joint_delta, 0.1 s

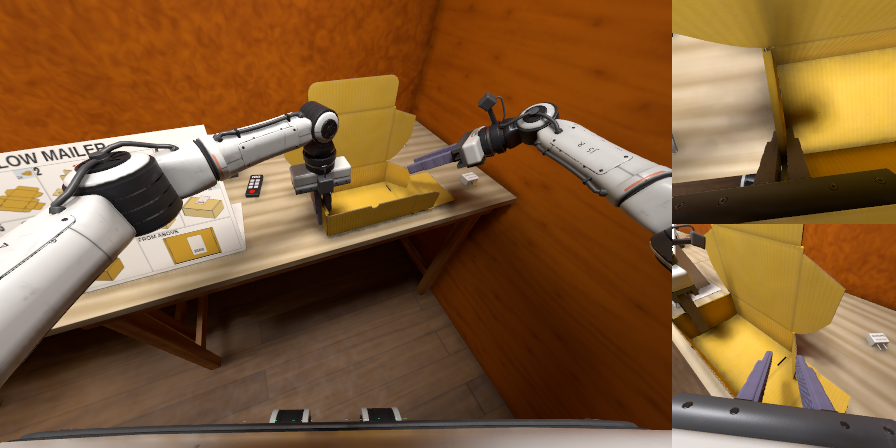R joints 74 43 -69 54 -63 60 -53, 689 -235 919, 41 66 -63, 80 -59 -9, 40. L joints 83 4 -86 55 82 -89 -111, 564 29 837, 0 1 -100, 32 -95 -1, 9. Torso joints 316. Base. Head -1 49. Camera 149 -1 1283, 66 -1 -75, -1 -100 0

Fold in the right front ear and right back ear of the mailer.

R453568525599533478501540 L502519504469501502365495 B500500500
